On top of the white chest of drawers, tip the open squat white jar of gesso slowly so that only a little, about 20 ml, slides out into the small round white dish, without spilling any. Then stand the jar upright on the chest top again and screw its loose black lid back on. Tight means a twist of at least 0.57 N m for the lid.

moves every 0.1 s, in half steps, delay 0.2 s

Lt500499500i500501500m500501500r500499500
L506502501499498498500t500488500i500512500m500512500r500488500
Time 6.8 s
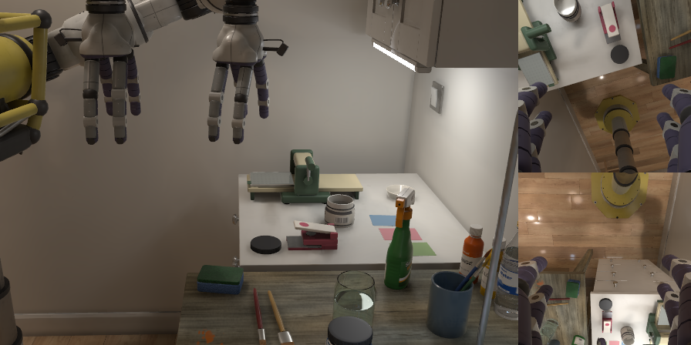C520 R418586560500600500492500600202t529383735i529616735m471616735r471384735e368484454 L489594588500600500475500403202t529617735i529383735m471383735r471617735e449526698

L517502502499492496500
L535508502498482488500t500490500i500511500m500511500r500489500
L554518502498472481500t500494500i500511500m500511500r500489500
L564528502498464476500t500495500i500511500m500511500r500489500
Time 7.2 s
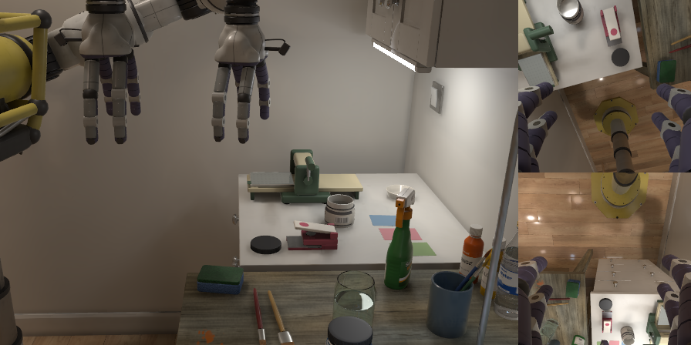C520 R418586560500600500492500600202t529383735i529616735m471616735r471384735e368484454 L493594588504600500481500402183t529605735i529396735m471396735r471604735e449526698

L568534501497458471500t500494500i500511500m500511500r500489500
L568540498500458469500t500493500i500511500m500511500r500489500
L567540496503458469500t500492500i500511500m500511500r500489500
L566542495506458469500t500492500i500511500m500511500r500489500e503488453
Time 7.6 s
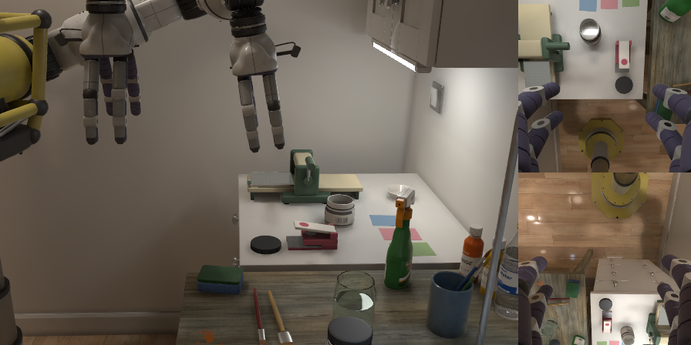C520 R418586560500600500492500600202t529383735i529616735m471616735r471384735e368484455 L507601588522598503511500401161t529596735i529410735m471410735r471590735e449525697

L567546494509460470500t500492500i500511500m500511500r500489500
L566546495511460470500t500491500i500511500m500511500r500489500
L566548495513460471500t500491500i500511500m500511500r500488500
L569550495513462471500t500491500i500511500m500511500r500488500
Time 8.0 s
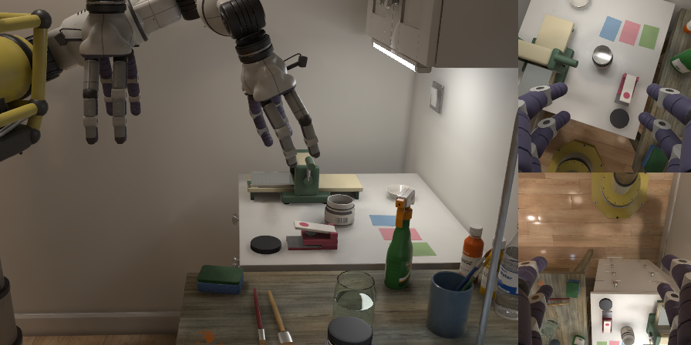C520 R418586560500600500492500600202t529383735i529616735m471616735r471384735e368484455 L522610588537591518541501409136t529585735i529424735m471424735r471576735e451525684

L569550495517464473500t500491500i500510500m500510500r500490500
L567550496518464475500t500490500i500505500m500505500r500495500
L565552493519468476500t500490500i500504500m500504500r500497500
L566554498519470476500t500490500
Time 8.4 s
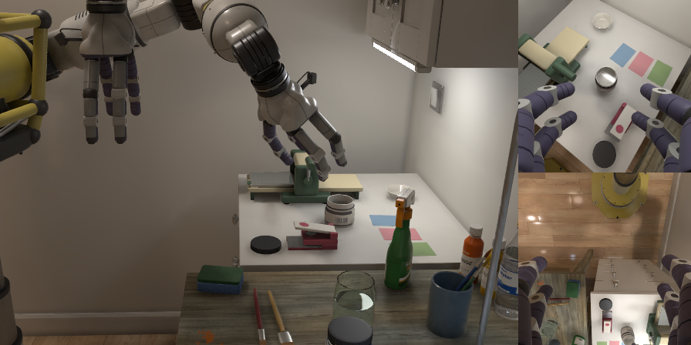C520 R418586560500600500492500600202t529383735i529616735m471616735r471384735e368484455 L539622588543580542568501427110t529571735i529435735m471435735r471564735e453531662

L562556500521472478500t500498499i500507499m500507499r500493499
L559560506521476478500t500491499i500518498m500518498r500482498
L552560509520482481500t500495500i500505500m500505500r500495500
L537550513516490484500t500498501i500494501m500494501r500506501
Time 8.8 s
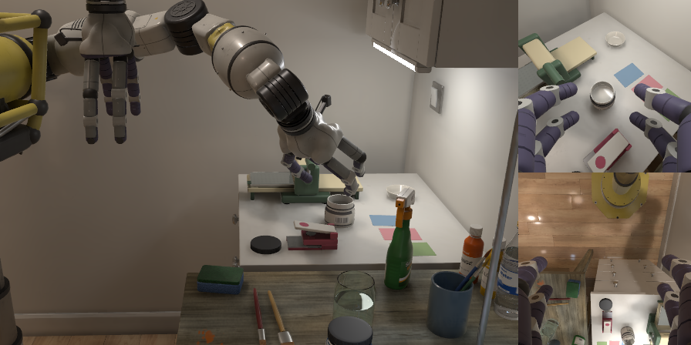C520 R418586560500600500492500600202t529383735i529616735m471616735r471384735e368484455 L550632590540570559581502442096t529565734i529443734m471443734r471557734e452547636

L520536512508498488500t500502500i500489501
L508518509505502491500t500502500m500493500
hold
L502500499
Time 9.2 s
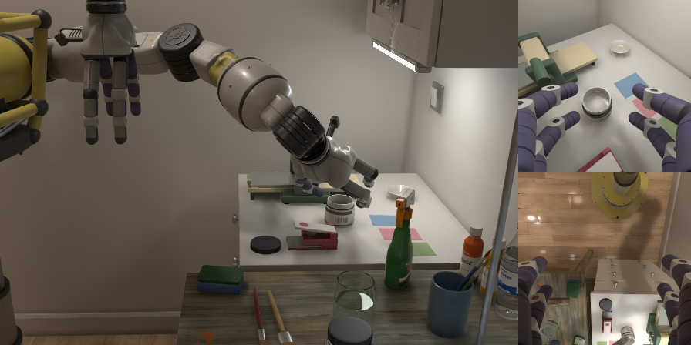C520 R418586560500600500492500600202t529383735i529616735m471616735r471384735e368484455 L555639593541562567585501447098t529562735i529438735m471438735r471562735e450558627

hold
hold
L500506503
L499514506
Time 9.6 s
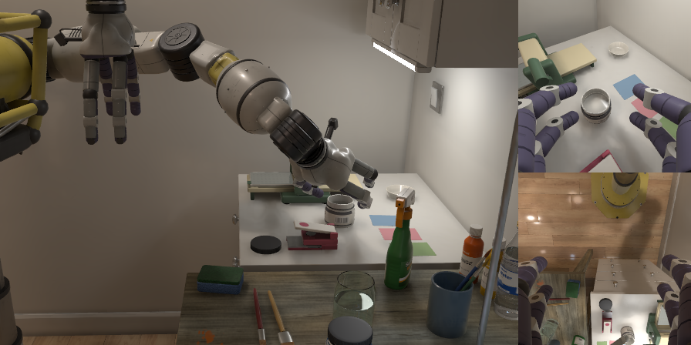C520 R418586560500600500492500600202t529383735i529616735m471616735r471384735e368484454 L555639593542561567584500446099t529563735i529438735m471437735r471562735e450557628

L500532516
L502548524
L503560532
L503564532
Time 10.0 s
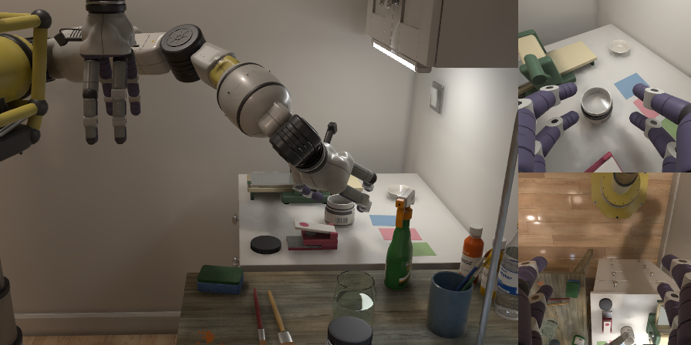C520 R418586560500600500492500600202t529383735i529616735m471616735r471384735e368484454 L555645596542561567584500446099t529563735i529438735m471437735r471562735e452560630

L500554526
L501538520
L501528514
L500522510
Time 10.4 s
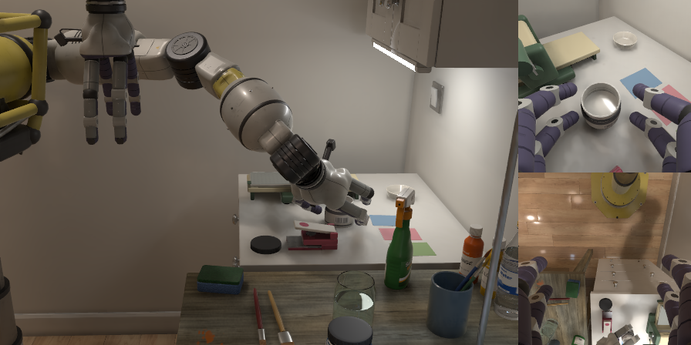C520 R418586560500600500492500600202t529383735i529616735m471616735r471384735e368484454 L556657601543561567584500446099t529563735i529438735m471437735r471562735e453565634

L499514506
hold
hold
hold
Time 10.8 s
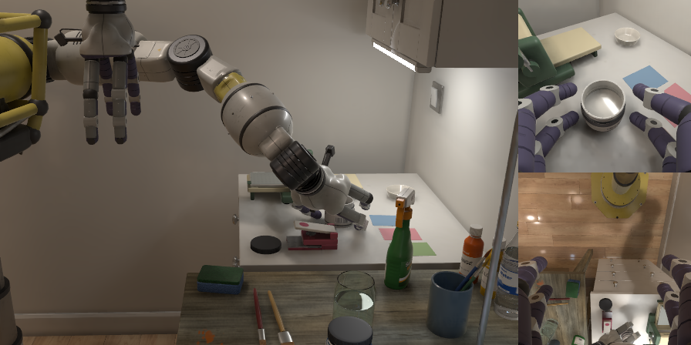C520 R418586560500600500492500600202t529383735i529616735m471616735r471384735e368484454 L556660603543561567584500446099t529563735i529438735m471438734r471562735e454566635

L500504500
L500508500r500501500
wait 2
L498502501t500495500i500505500m500505500r500495500
L497498503t500489500i500511500m500511500r500489500
L497496503t500488500i500512500m500512500r500488500
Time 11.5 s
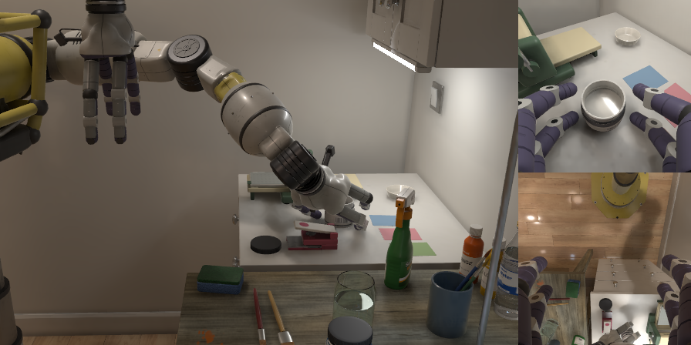C520 R418586560500600500492500600202t529383735i529616735m471616735r471384735e368484454 L556660603542561567584500446098t529562735i529438735m471438734r471562735e454566635

Lt500488500i500512500m500512500r500488500
Lt500488500i500512500m500512500r500488500
Lt500488500i500512500m500512500r500488500
Lt500499500i500501500m500501500r500499500
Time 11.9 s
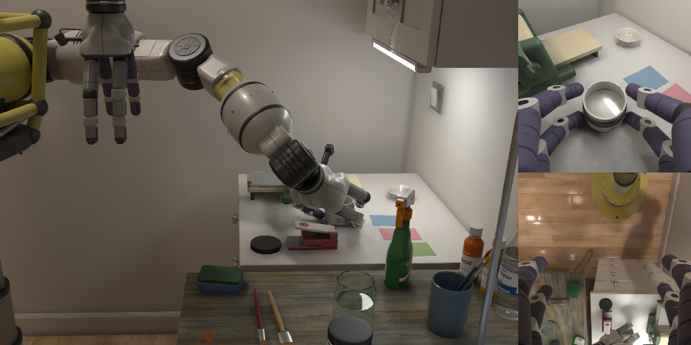C520 R418586560500600500492500600202t529383735i529616735m471616735r471384735e368484454 L555659603542561567584500446067t529546735i529453735m471452735r471548735e454565636

Lt500499499i500505498m500507498r500492498
Lt500492496i500514495m500516495r500483495
Lt500486495i500522493m500524493r500475493
Lt500487496
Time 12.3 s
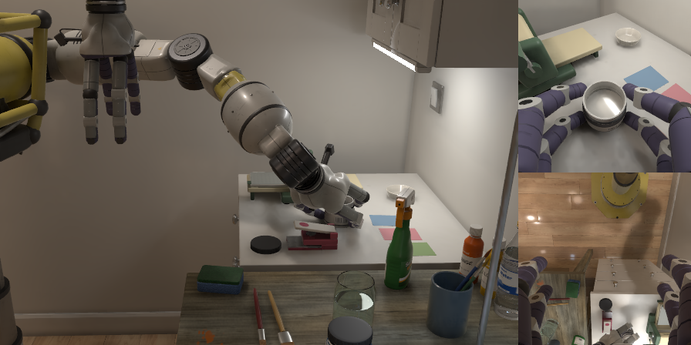C520 R418586560500600500492500600202t529383735i529616735m471616735r471384735e368484454 L555659603542561567584500446059t529542734i529458734m471453734r471547735e454565636

Li500519495
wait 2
L498488494495498504500
L497476490488496507500
L497462487475490513500
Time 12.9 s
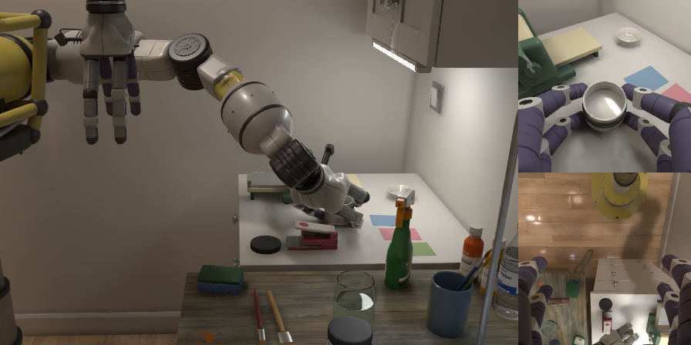C520 R418586560500600500492500600202t529383735i529616735m471616735r471384735e368484454 L555659603542562566584500446057t530541733i529458733m471454734r471547734e454565636

L494458487466486518500
L500460490460480520500
L505468493458476522500
L510478500460474518500
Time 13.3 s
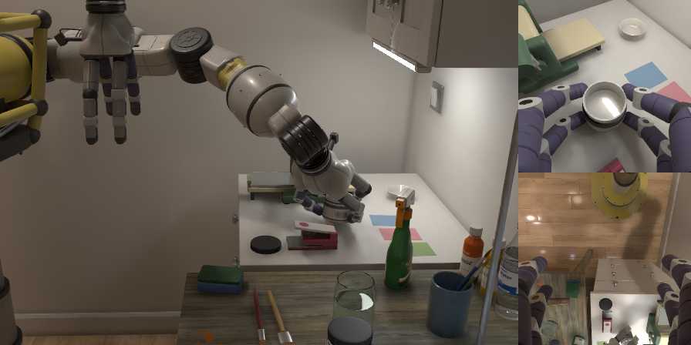C520 R418586560500600500492500600202t529383735i529616735m471616735r471384735e368484454 L553653599530577556588500453057t529541733i529458733m471454734r471547735e455560642

L511484504462470513500t500486497i500521495m500525494r500474494
L515484509464466509500
L517486512464464507500
L519490513467464504500
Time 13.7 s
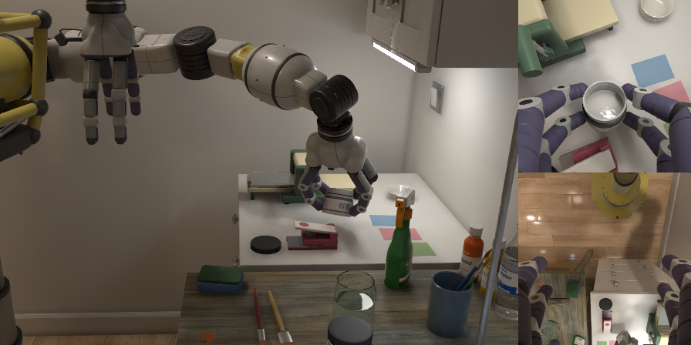C520 R418586560500600500492500600202t529383735i529616735m471616735r471384735e368484454 L554649598509593535596501473056t530540734i529458733m471454734r471546735e456561645

L521492516467462501500
L524492519469460500500
L525492524472460497500
L527492527472458495500
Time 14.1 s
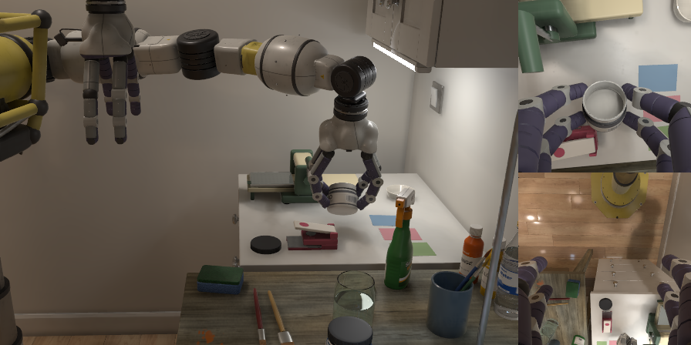C520 R418586560500600500492500600202t529383735i529616735m471616735r471384735e368484454 L558647600500599512600500500056t530540734i529458734m471454734r471546735e458562654

L529494528472458492500
L531494531472456492500
L535494533474454490500
L539494535477454491500e496500592
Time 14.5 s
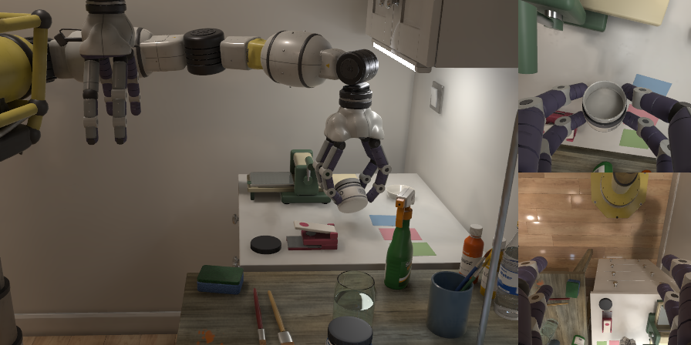C520 R418586560500600500492500600202t529383735i529616735m471616735r471384735e368484454 L564646605503600494595499531056t530540734i529458734m471454734r471546735e460563673

L539496538480454488500e495496588
L542496541481454487500
L547496544483454486500
L552496548484456484500
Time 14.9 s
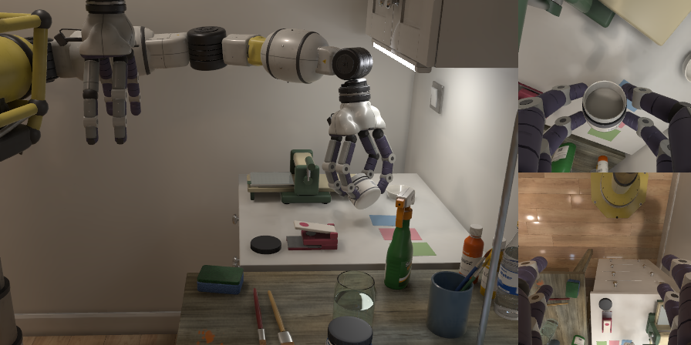C520 R418586560500600500492500600202t529383735i529616735m471616735r471384735e368485454 L572646611515597482579499562056t530540734i529458734m471454734r471546735e459562690

L556498552487456485500
L561500558490454485500
L565502560491456486500
L565502560494460487500
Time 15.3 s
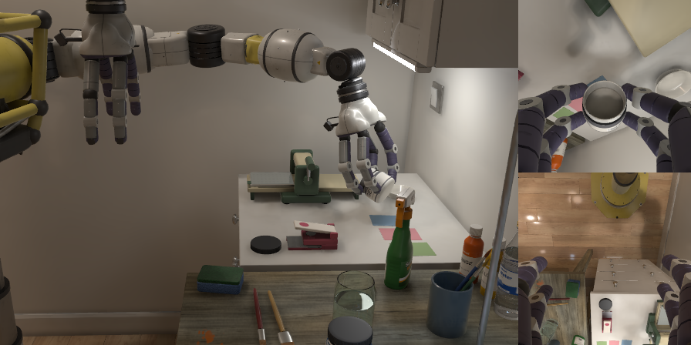C520 R418586560500600500492500600202t529383735i529616735m471616735r471384735e368485454 L585645622531593480553500585056t530540734i529458734m471454734r471546735e457563699

L567504562496464485500
L565504560499468486500
L565506563500472487500
L564508561501476489500
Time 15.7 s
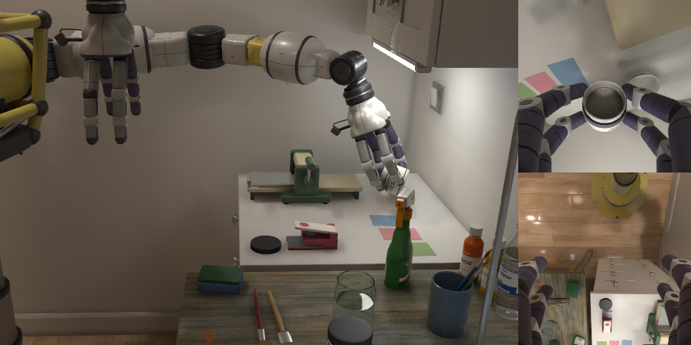C520 R418586560500600500492500600202t529383735i529616735m471616735r471384735e368484455 L599646635543589487527501596056t530540734i529458734m471454734r471546735e458565698

L557512559502480490500
L543510545501486492500
L529504528502492493500
L514500514
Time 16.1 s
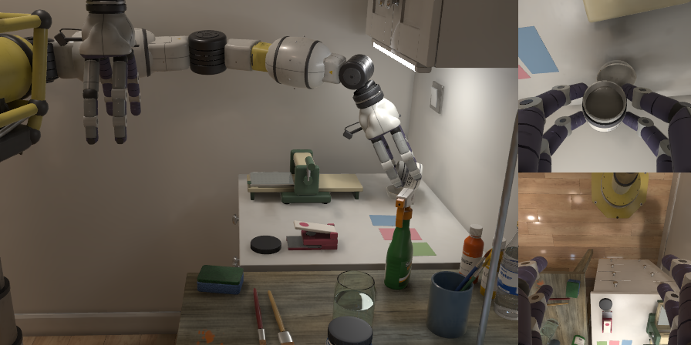C520 R418586560500600500492500600202t529383735i529616735m471616735r471384735e368484455 L611648648549587493512501599056t530540734i529458734m471454734r471546735e459569691

L505500503
hold
hold
hold
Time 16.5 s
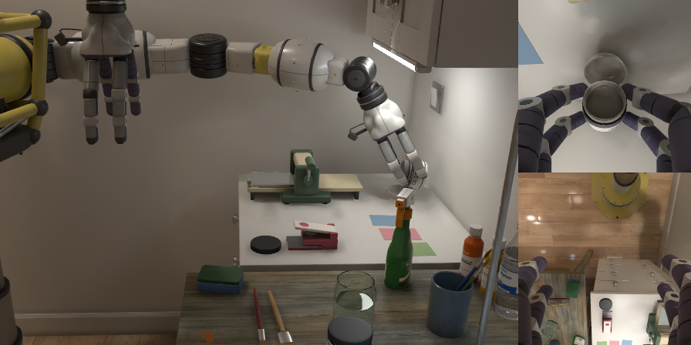C520 R418586560500600500492500600202t529383735i529616735m471616735r471384735e368485454 L614649650551586495510500600056t530540734i529458734m471454734r471546735e459569690

hold
hold
hold
L500498500
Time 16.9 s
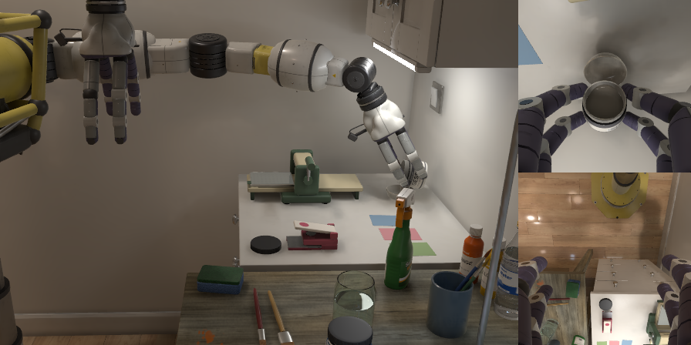C520 R418586560500600500492500600202t529383735i529616735m471616735r471384735e368485454 L614649650551586495510500600056t530540734i529458734m471454734r471546735e459569690

hold
hold
hold
hold
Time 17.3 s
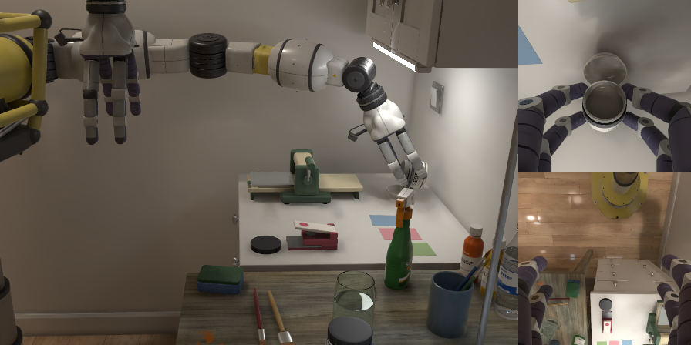C520 R418586560500600500492500600202t529383735i529616735m471616735r471384735e368485454 L614649650551586495510500600056t530540734i529458734m471454734r471546735e459569690

L501500502499500496500
L501502502499500493500
L500502503499500493500
L499502498499500493500
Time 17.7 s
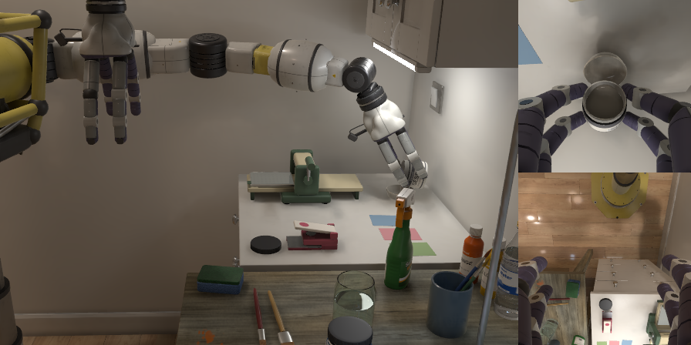C520 R418586560500600500492500600202t529383735i529616735m471616735r471384735e368485454 L615649650553585495509500600056t530540734i529458734m471454734r471546735e459569693

L497502500498500491500
L497502503498500491500
L497500503498502491500
L497500500498502491500
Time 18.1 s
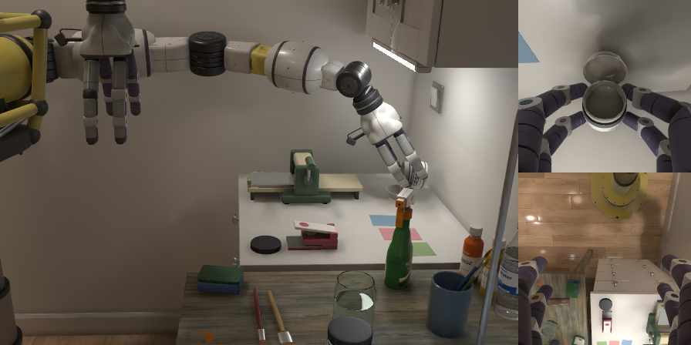C520 R418586560500600500492500600202t529383735i529616735m471616735r471384735e368485454 L615650650558582495509499600056t530540734i529458734m471454734r471546735e457568700

L497502500498500491500
L498502501499500493500
hold
hold
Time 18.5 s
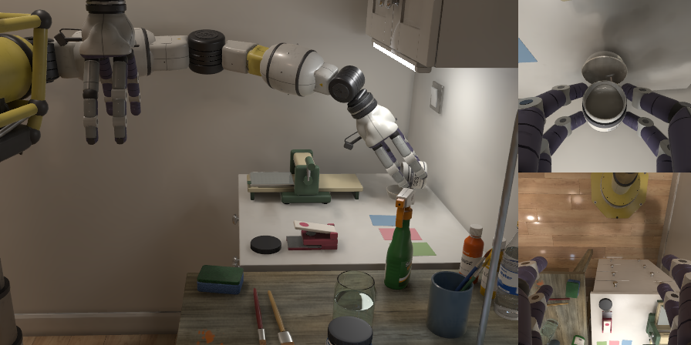C520 R418586560500600500492500600202t529383735i529616735m471616735r471384735e368485454 L615650651563578495509499600056t530540734i529458734m471454734r471546735e456568706

hold
hold
hold
hold
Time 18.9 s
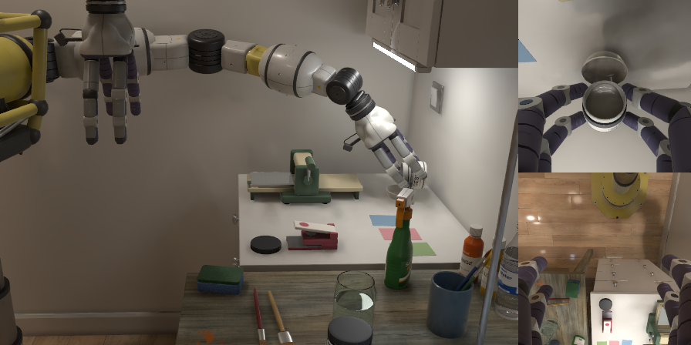C520 R418586560500600500492500600202t529383735i529616735m471616735r471384735e368485454 L614650651563577494509500600056t530540734i529458734m471454734r471546735e456568706

L497498500499500498500
L497498500499500496500e499494511
Re501500502 L498500501e498492510
L500500500499500496500
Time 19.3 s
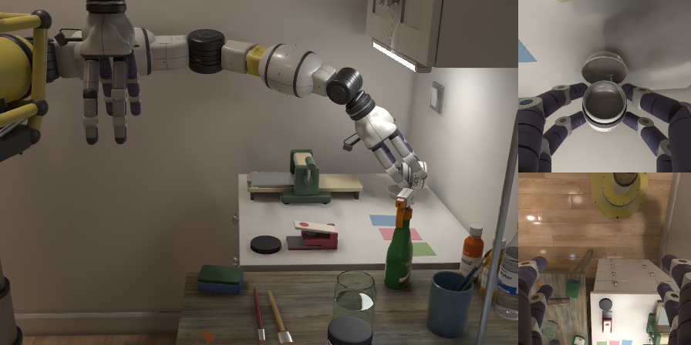C520 R418586560500600500492500600202t529383735i529616735m471616735r471384735e368485454 L614650650564577494509500600056t530540734i529458734m471454734r471546735e456568707

hold
L498500501
hold
hold
